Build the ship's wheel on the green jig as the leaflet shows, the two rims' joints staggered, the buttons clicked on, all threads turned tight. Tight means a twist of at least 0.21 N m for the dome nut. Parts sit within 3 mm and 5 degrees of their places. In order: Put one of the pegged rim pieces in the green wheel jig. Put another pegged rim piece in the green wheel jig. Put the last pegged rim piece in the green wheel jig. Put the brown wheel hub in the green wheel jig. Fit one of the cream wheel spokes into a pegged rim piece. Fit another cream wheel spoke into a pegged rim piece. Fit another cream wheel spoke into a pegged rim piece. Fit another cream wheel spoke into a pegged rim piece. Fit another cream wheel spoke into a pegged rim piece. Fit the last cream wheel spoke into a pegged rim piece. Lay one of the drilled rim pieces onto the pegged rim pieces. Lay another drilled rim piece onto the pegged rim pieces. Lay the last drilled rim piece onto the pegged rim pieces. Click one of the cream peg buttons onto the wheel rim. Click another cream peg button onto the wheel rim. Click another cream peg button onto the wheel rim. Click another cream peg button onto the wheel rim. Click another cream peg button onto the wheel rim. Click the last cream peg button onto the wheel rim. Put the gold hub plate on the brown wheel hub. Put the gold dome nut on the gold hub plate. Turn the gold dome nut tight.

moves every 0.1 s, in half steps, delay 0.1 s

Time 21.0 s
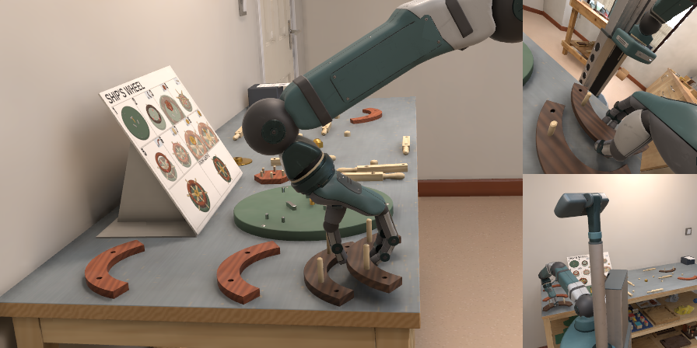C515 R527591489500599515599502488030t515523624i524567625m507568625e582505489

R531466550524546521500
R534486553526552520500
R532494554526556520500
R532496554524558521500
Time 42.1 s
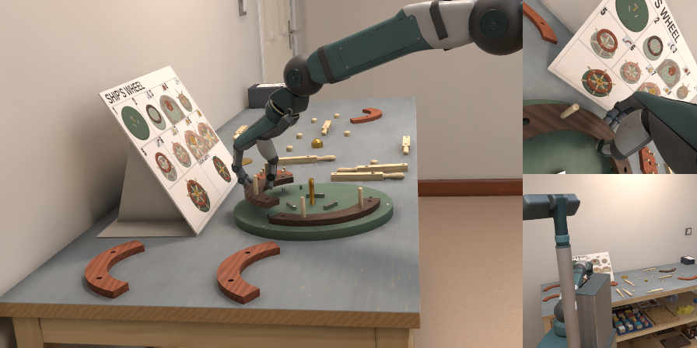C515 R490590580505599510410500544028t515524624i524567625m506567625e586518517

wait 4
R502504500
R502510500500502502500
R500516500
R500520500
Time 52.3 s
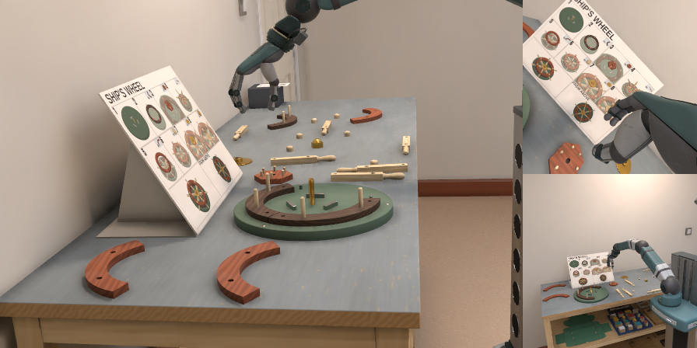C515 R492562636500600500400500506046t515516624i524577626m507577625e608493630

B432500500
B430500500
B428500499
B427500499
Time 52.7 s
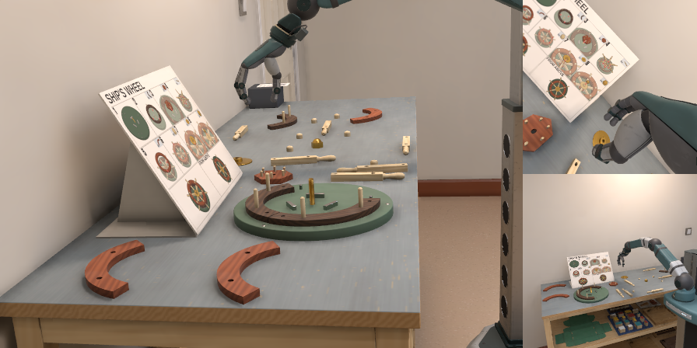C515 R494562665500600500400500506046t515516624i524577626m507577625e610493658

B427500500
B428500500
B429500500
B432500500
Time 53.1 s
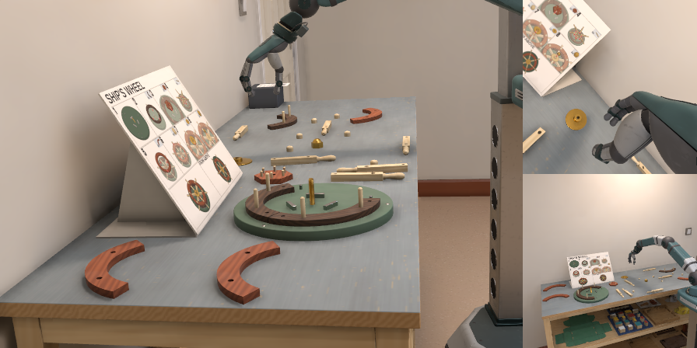C515 R497562696500600500400500506046t515516624i524577626m507577625e612493689

B436500500
B441500500
B446500500
B452500500
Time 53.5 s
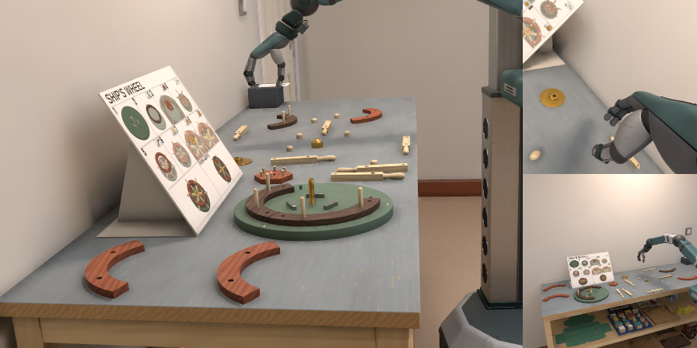C515 R499562723500600500400500506046t515516624i524577626m507577625e614493716

B458500500
B465500500
B473500500
B482500500
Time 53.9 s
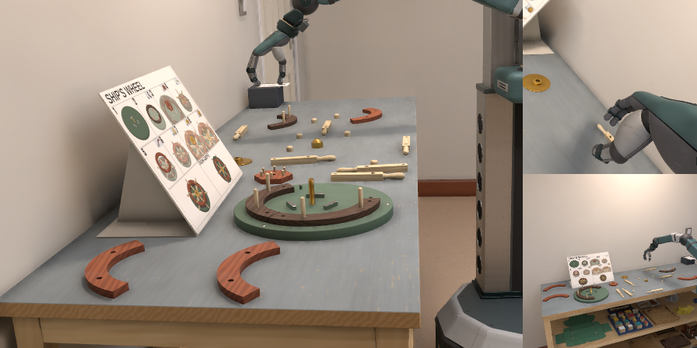C515 R500561740500600500400500506046t515516624i524577626m507577625e616493734

B490500500
B497500496
B500500483
B501500466
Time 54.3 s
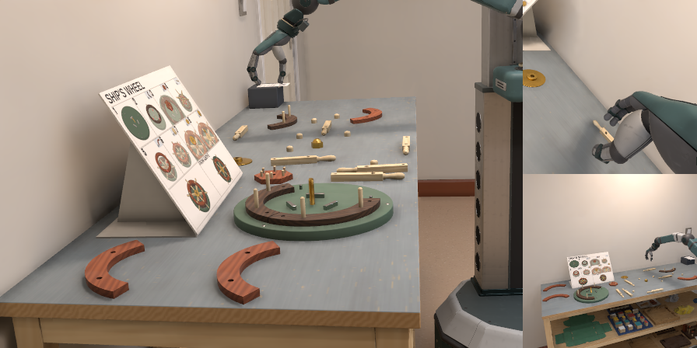C515 R501562744500600500400500507046t515516624i524577626m507577625e616493740

R501500504 B500500455
B500500458
B500500474
hold
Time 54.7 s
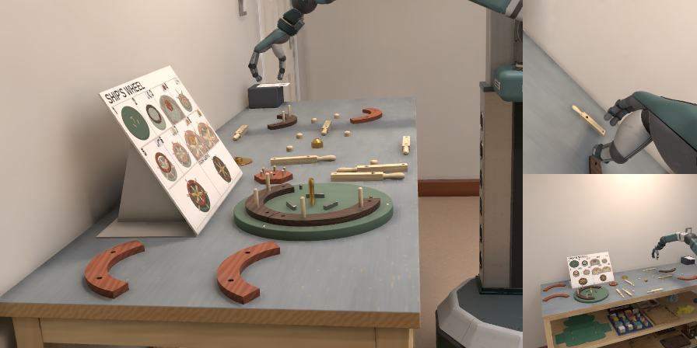C515 R501562767500600500402500519046t515516624i524577626m507577625e616493748

R499500496
hold
hold
hold
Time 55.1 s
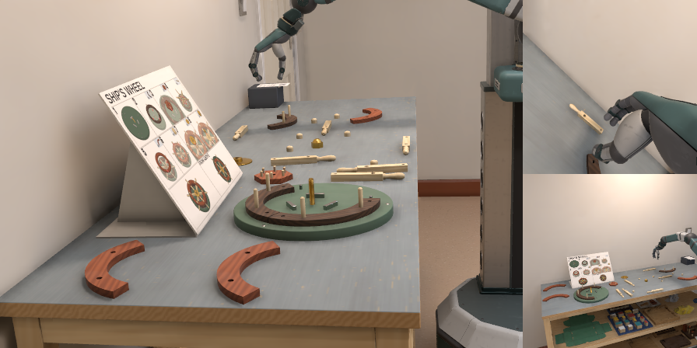C515 R501562767500600500402500519046t515516624i524577626m507577625e616493749

R511524526500504500500t500499500i500501500m500501500
R524550554500510500500
R531566573500512500500
R532568577500512500500
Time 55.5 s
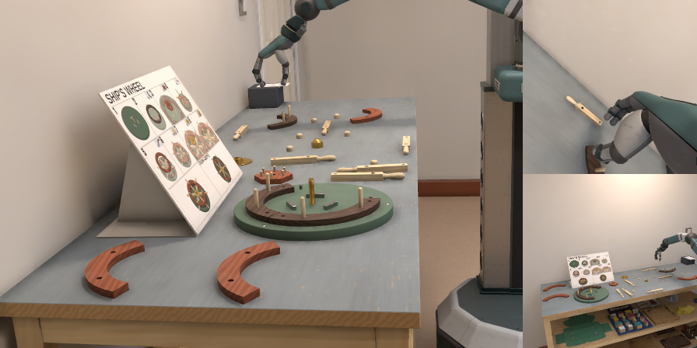C515 R504568774500600500403500523047t515516624i524578626m507578625e616493751

R534570578500512500500
R534568578500512500500
R530562571500512500500
R525552560500510500500
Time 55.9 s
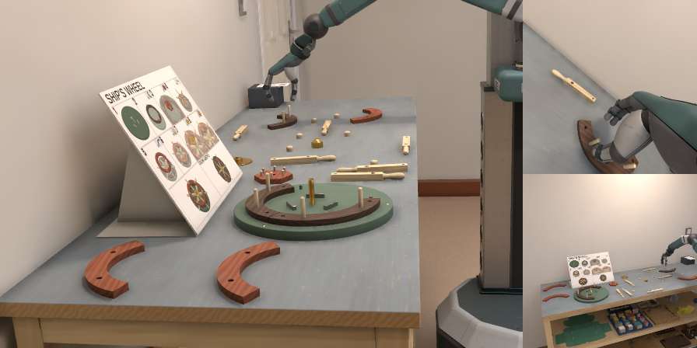C515 R511583790500600500405500532048t515516624i524578626m507578625e617495758

R519538543500508500500
R513524528
R506512517
R504506509
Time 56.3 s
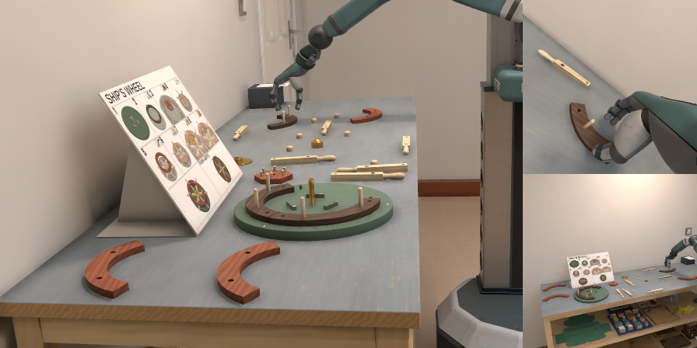C515 R514590798500600500407500536048t515516624i524578626m507578625e616498762

R501502506500500500500
R500500502
hold
hold
R503524503500502500500
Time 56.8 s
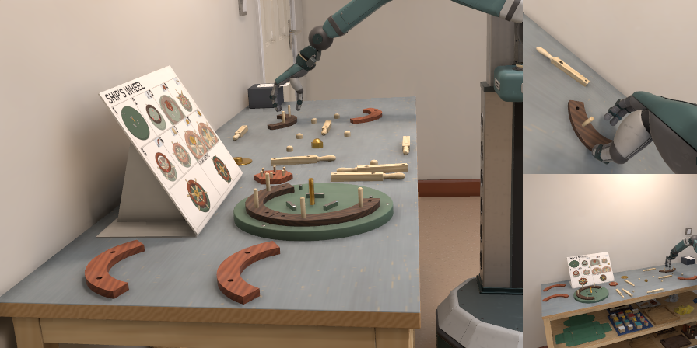C515 R515591799500600500407500537048t515516624i524578626m507578625e616499763

R504544507
R503546505
R500532502
R500522500
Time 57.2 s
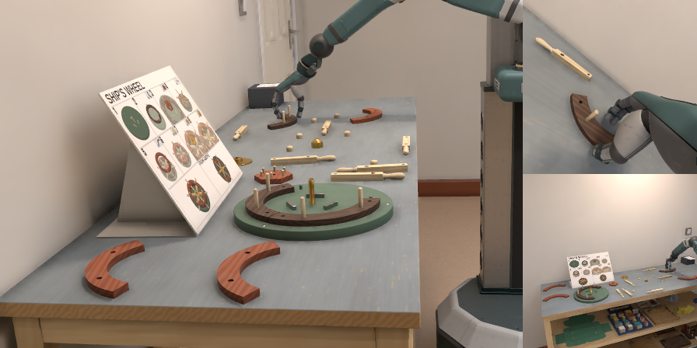C515 R515597800500600500407500537048t515516624i524578626m507578625e615502764

R500514500
R500508500
R500506500
hold
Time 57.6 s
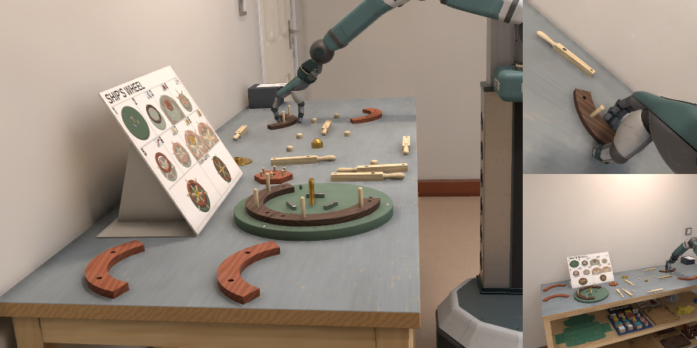C515 R515601800500600500407500537048t515516624i524578626m507578625e614504764

Ri499500500
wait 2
Rt500505500i500495500m500495500
hold
Ri500495500m500495500
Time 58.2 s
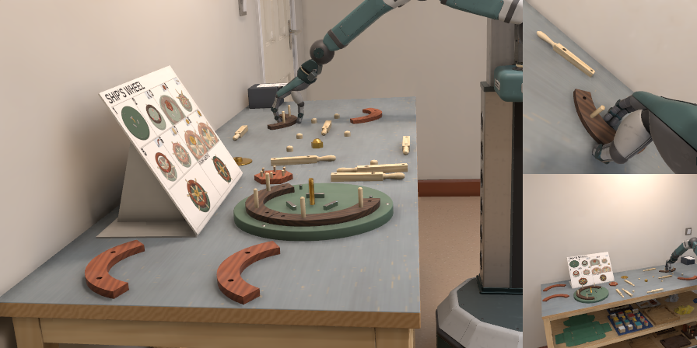C515 R515601800500600500407500537044t515517624i524576626m507576625e614504764

Rt500504500i500494500m500495500
Rt500504500i500494500m500495500
Rt500504500i500494500m500495500
Rt500504500i500493500m500495500
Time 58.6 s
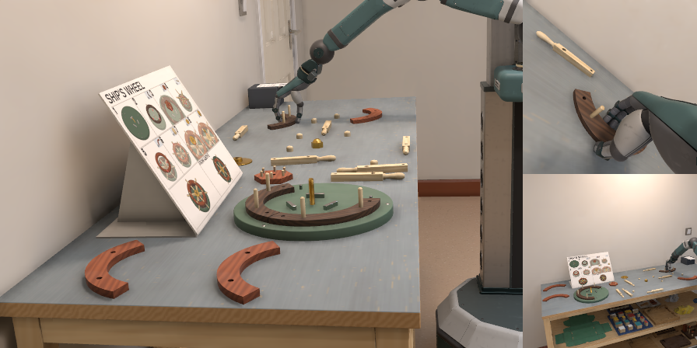C515 R515601800500600500407500537034t515521624i524571626m507570625e614504764

Rt500501500i500493500m499500500
Rt500499500i500493500m500501500
Rt501509498i499495498m500496498
Rt501519496i499492497m500491497
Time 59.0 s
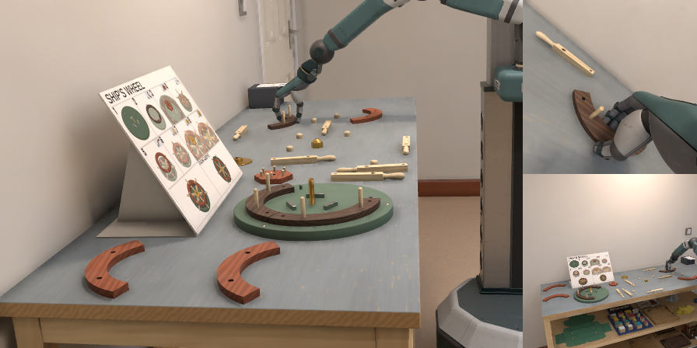C515 R515601800500600500407499537033t515520625i524567627m506569626e614504764

Rt502526493i498489496m499488496
R502488493t502524494m499490497
R504458483500498500500i498488497m499489497
R505446455500494500500
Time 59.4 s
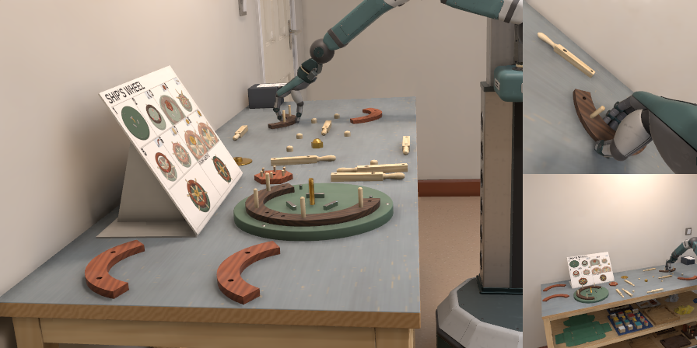C515 R515599799500600500407500537029t515523624i524567626m506567625e614503764

R511462421500488500500m500489496
R513482398500484500500
R514490391500484500500
R514490391500484500500
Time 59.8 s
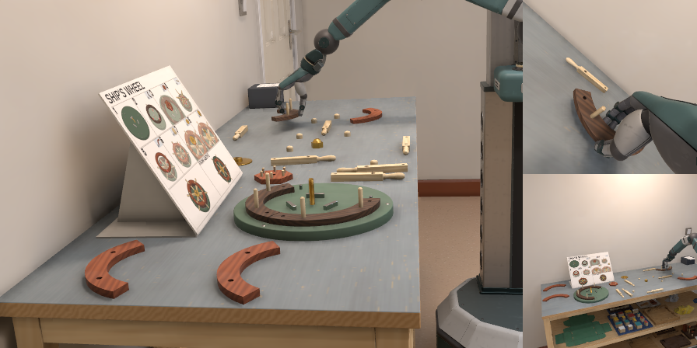C515 R517592782500600500404499529029t515523624i524567626m507567625e617494757

R513490389500484498500
R511490390500484498500
R511490390498484500500
R513490389498482500500
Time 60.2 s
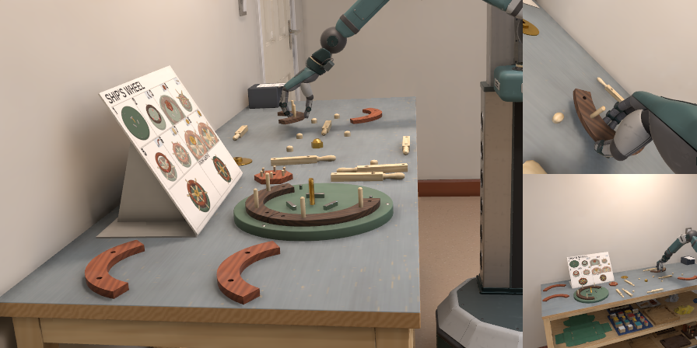C515 R520590760500600500401500517029t515523624i524567626m507567625e620487747

R513488389500482500500
R513490389500482500500
R513490389500482498500
R513490387500482498500
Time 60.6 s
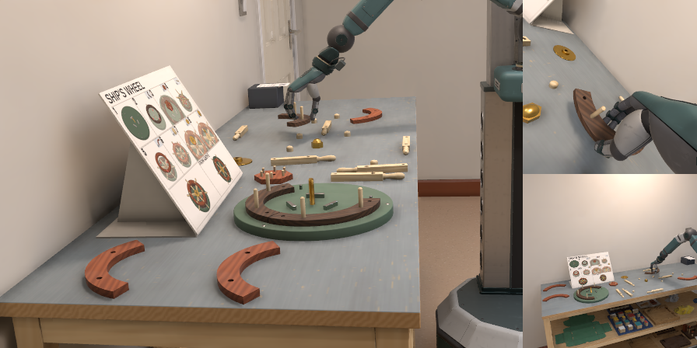C515 R523588737500600500400500504029t515523624i524567626m507567625e622483738

R513490387498482500500
R513490387498482500500
R513490389500482500500
R513490389500480500500
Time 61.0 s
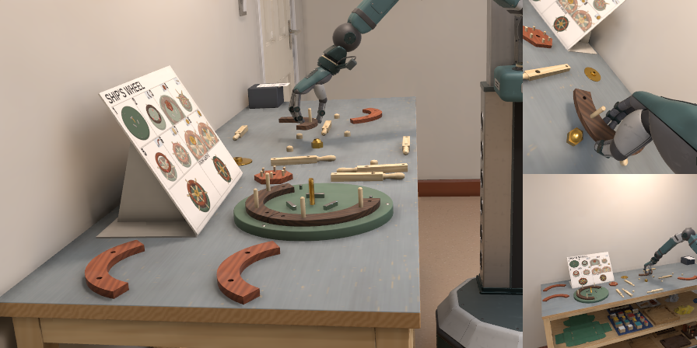C515 R526586714500600499400500490029t515523624i524567626m507567625e624481730

R515490389500482500500
R515488389498482500500
R513490389498482500500
R513490387500482500500
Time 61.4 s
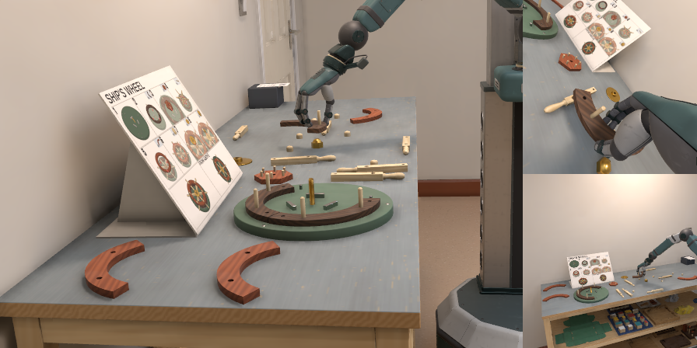C515 R529584691500600499403500477029t515523624i524567626m507567625e626481721

R515490387500482500500
R517490388500482500500
R515490389498482500500
R513490389498484500500
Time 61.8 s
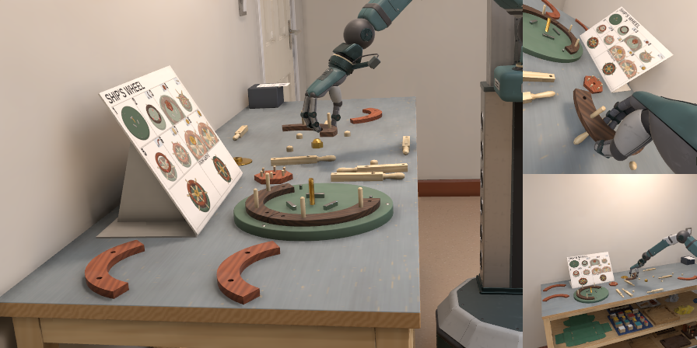C515 R532582666500600499407500462029t515523624i524567626m507567625e627484710

R513490389500484500500
R516490391500484500500
R516490391500484500500
R515490389498486500500
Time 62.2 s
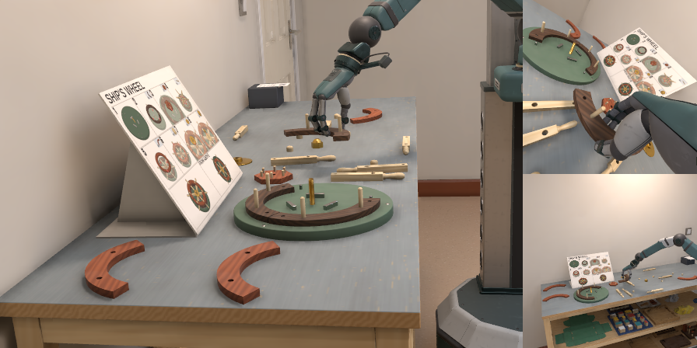C515 R534580646501600499412500453029t515523624i524567626m507567625e626487703

R515490389498486500500
R516490391498486500500
R514490393500486500500
R514492401500488500500
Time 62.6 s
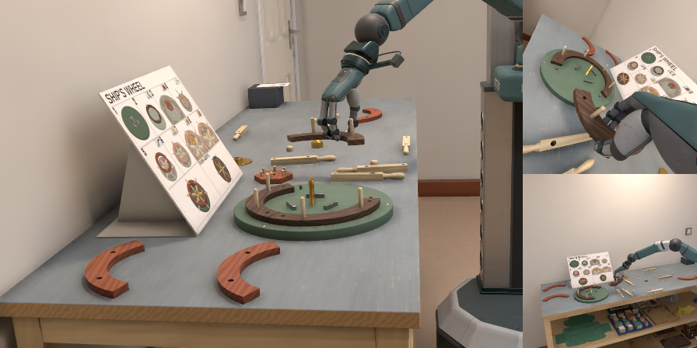C515 R537578623501600498417500444029t515523624i524567626m507567625e626495693

R512494418498490500500
R509494446499494502500
R504496476
R500498494
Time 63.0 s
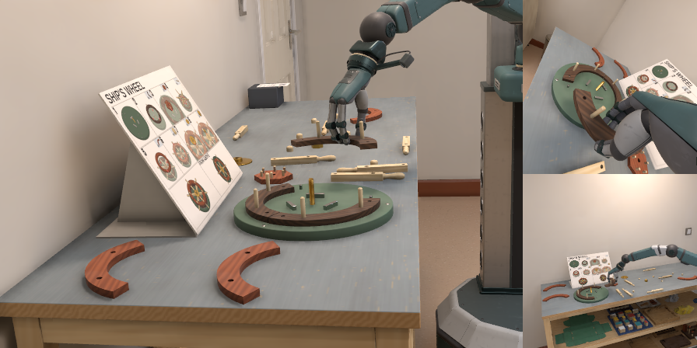C515 R539577608501600498421500438029t515523624i524567626m507567625e626505685

R502500500500500500500
hold
R504500516
R509500543502500501500
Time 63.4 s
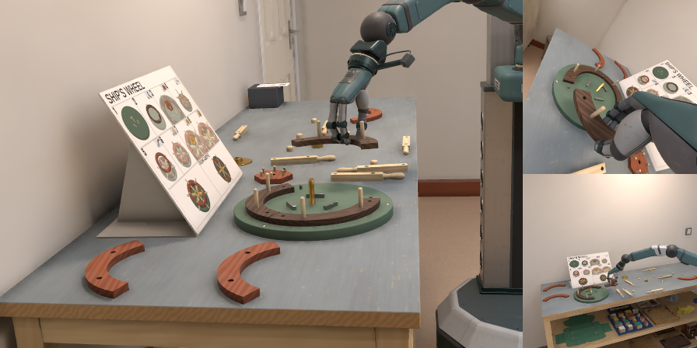C515 R540577608501600498421500438029t515523624i524567626m507567625e626506685

R515498568503500503500
R517498584503502503500
R517498584505502503500
R515498577
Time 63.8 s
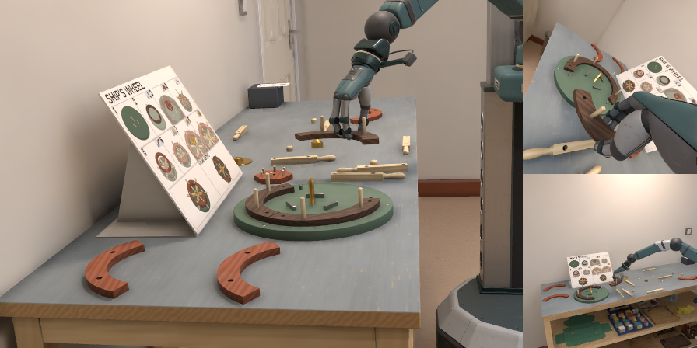C515 R543577623499600500421499439029t515523624i524567626m507567625e629494691

R510498555504500501500
R504500526
R500500506
hold
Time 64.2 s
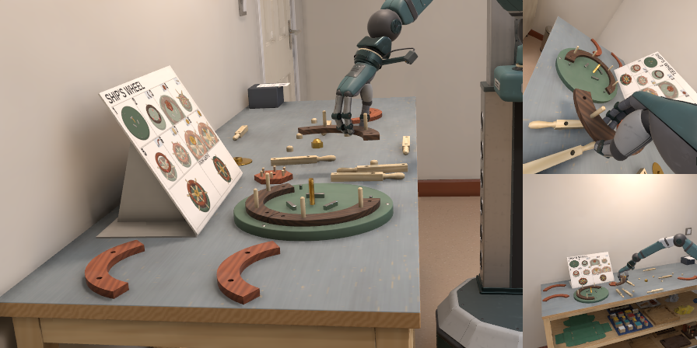C515 R545577632498600502421500439029t515523624i524567626m507567625e631486697

hold
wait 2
R498500500
hold
hold
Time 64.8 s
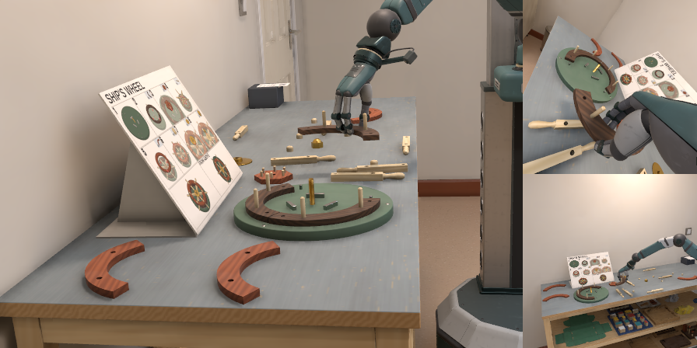C515 R544577632498600503421500439029t515523624i524567626m507567625e631486697

hold
B503500501
B514500503
R500500500i499489497m499488495 B528500508
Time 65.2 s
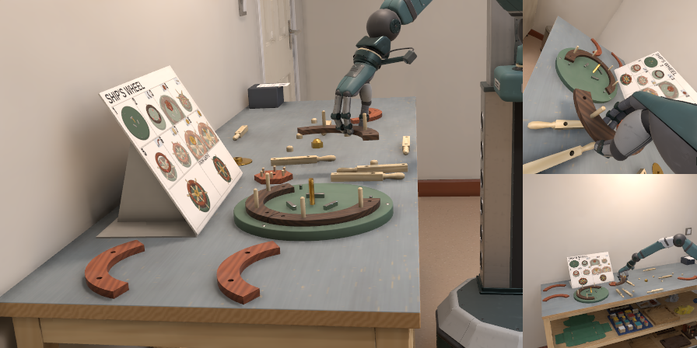C515 R544577631498600503421500439029t515523624i524567626m507567625e631486696

B542500512
B553501515
B559501517
B561501517
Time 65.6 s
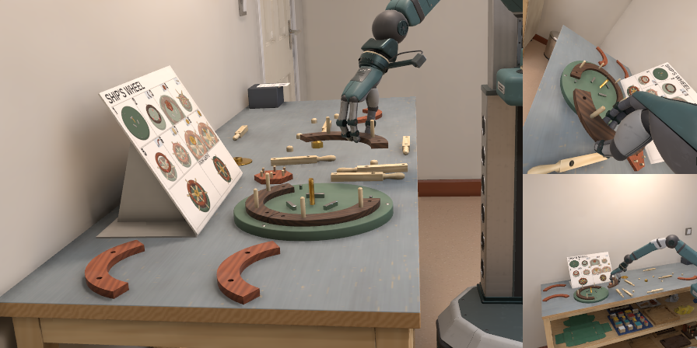C515 R545577607498600502423500436029t515523624i524567626m506567625e630486679

B558501515
B552501514
B542501512
B529500508
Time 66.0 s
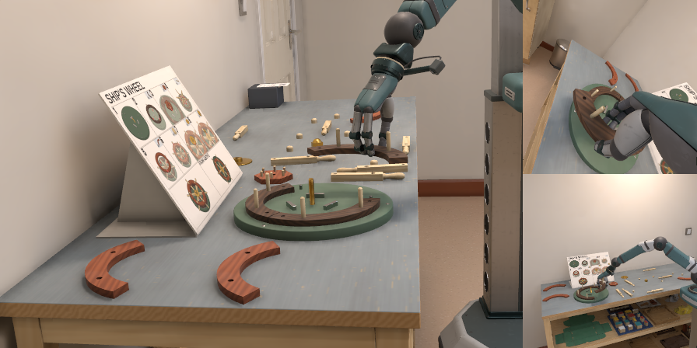C515 R547577578498600503426500433029t515523624i524567626m506567625e629486652

B513500503
hold
R501496504498500500500
hold
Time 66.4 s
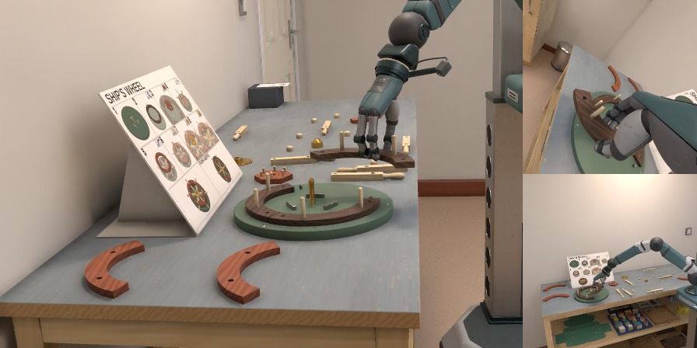C515 R548577572498600502427500432029t515523624i524567626m506567625e628486644

hold
hold
hold
R481524521500504500500
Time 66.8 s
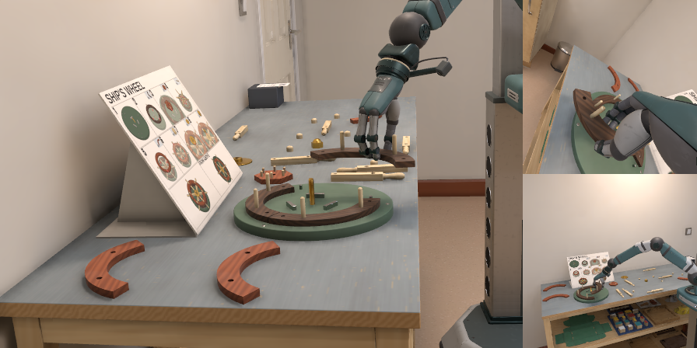C515 R548577571498600502427500432029t515523624i524567626m506567625e629486644

R460550545500508500500
R454558553500510500500
R458550548500510500500
R470536535
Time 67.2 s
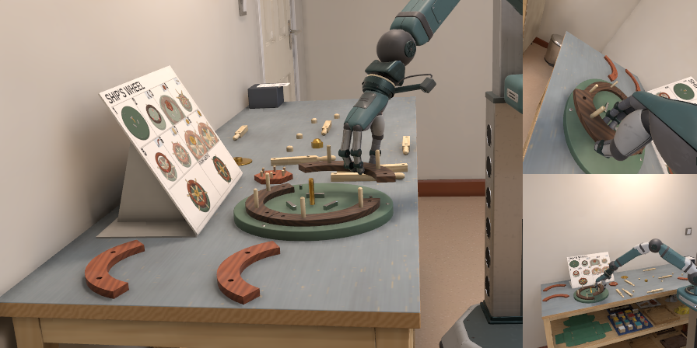C515 R541586580498600503423500436029t515523624i524567626m506567625e624490645

R481522523500504502500
R489512513
R494506508500502500500
hold
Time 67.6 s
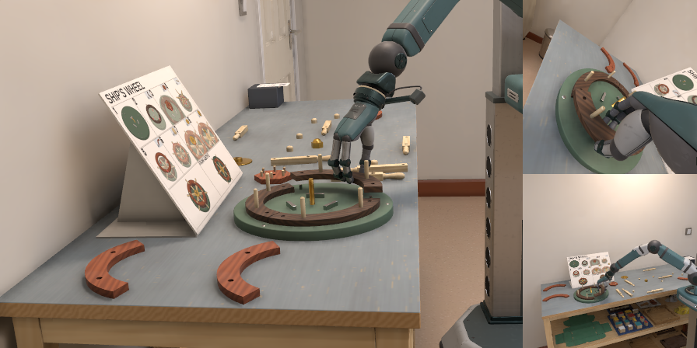C515 R537591584497600503421500439029t515523624i524567626m506567625e621493646

hold
R500498502
hold
hold
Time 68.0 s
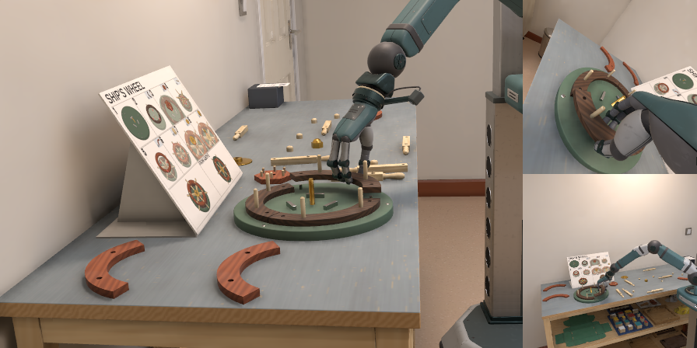C515 R537591584498600503421500439029t515523624i524567626m506567625e621493647

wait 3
R498502500
R496506501
R499516502500500502500
R500522502
R500522500
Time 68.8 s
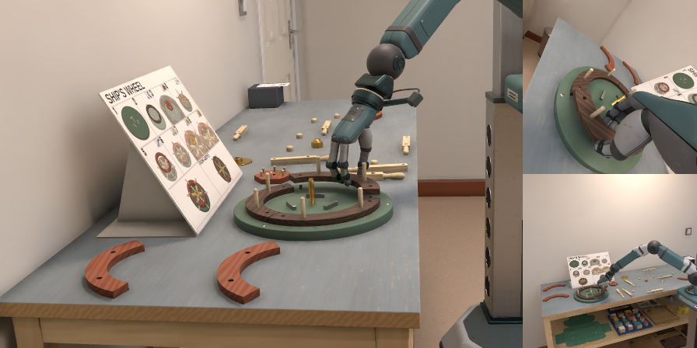C515 R536592584497600503421500439029t515523624i524567626m506567625e620494646

R500518500500500500500
R500510500
R500506500
hold
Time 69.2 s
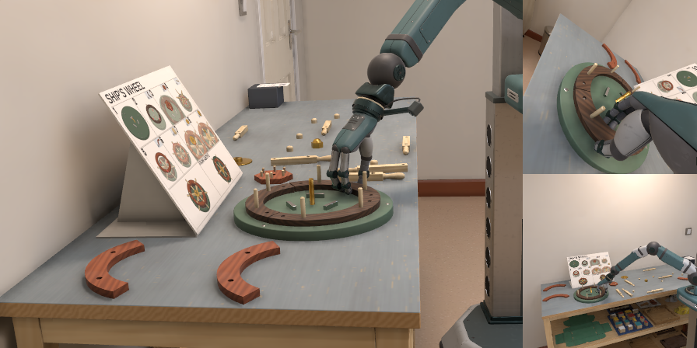C515 R536596584497600503421499439029t515523624i524567626m506567625e619496646

hold
Rt501512498i499495499m500494498
Rt500501500i500500501m500499500
Rt500498500i500502500m500502500
Rt500496500i500504500m500504500
Rt500493499i500511499m500510499
Ri500512500m500509500
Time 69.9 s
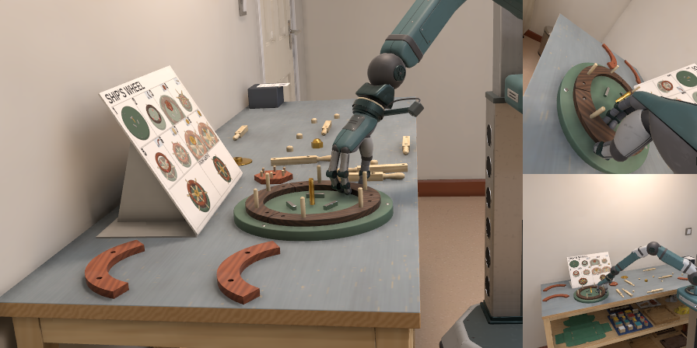C515 R536596584497600503421499439035t515520625i524569626m506570625e619496646

Rt500494499i500511499m500506500
Rt500498500i500507499
R496484501t500502500
R489448505500502500500
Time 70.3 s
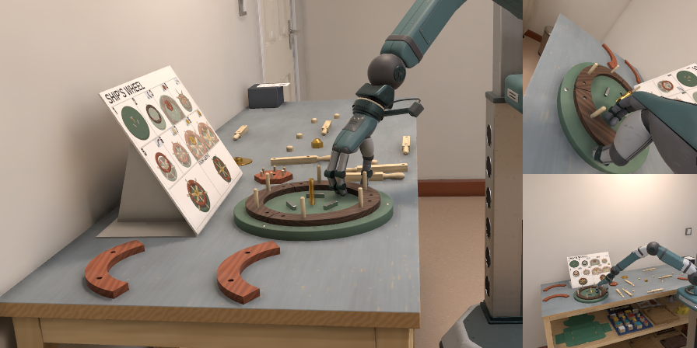C515 R536596584497600503421499439051t515514624i524581625m507577625e619496646

R470426512498506499500t501508500i500496501m500497500
R444428522497514497500t501513499i499492501m500494499
R429440528497516497500t500502500i500499501m500499500
R429450528497516497500t500496500i500499500m500502500
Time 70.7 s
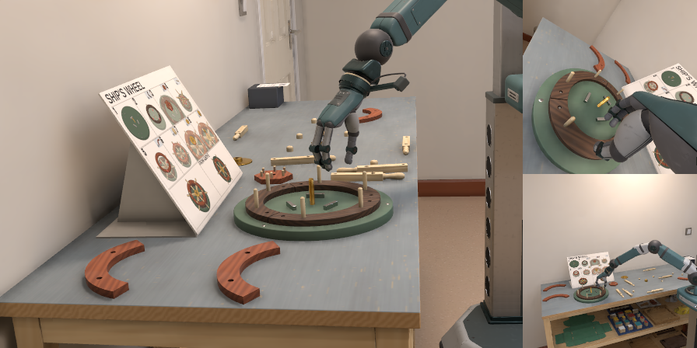C515 R528583588499600502417500444037t516523624i523577625m507573625e619493648

R448462521498512499500
R474482511
R493496506500502500500
R500500502
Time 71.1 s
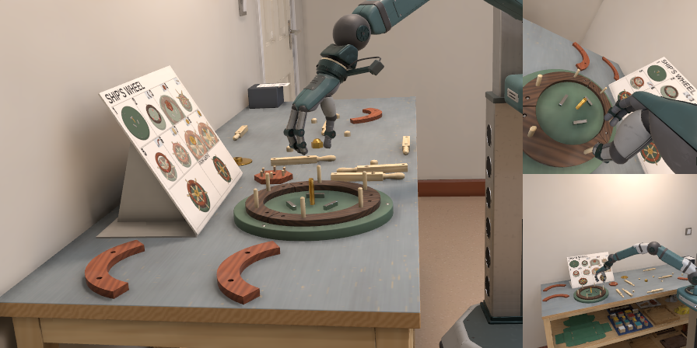C515 R519576591500600500413500450045t515517624i524577625m507576625e615497650

hold
B497500495
B488500481
R499500504 B476501462
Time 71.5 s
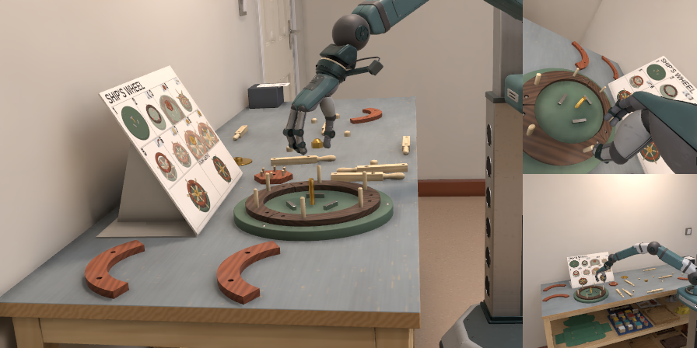C515 R518577593500600500413500451045t515517624i524577625m507576625e615497651

B467502447
R499498504 B463502442
B465502447
B472501458
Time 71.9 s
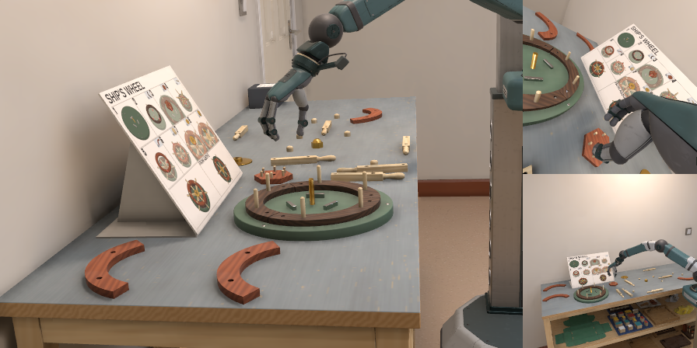C515 R505576638500600500406500466045t515517624i524577625m507576625e610497679

B484500475
R501502496 B495500497
R500502494 B500500519
B501500537
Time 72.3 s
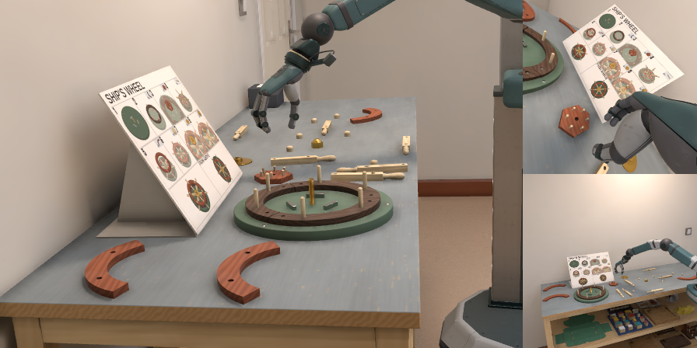C515 R504576648500600500405500470045t515517624i524577625m507576625e610497686

R502498501 B500500545
R502498500 B500500540
B500500524
R499500502
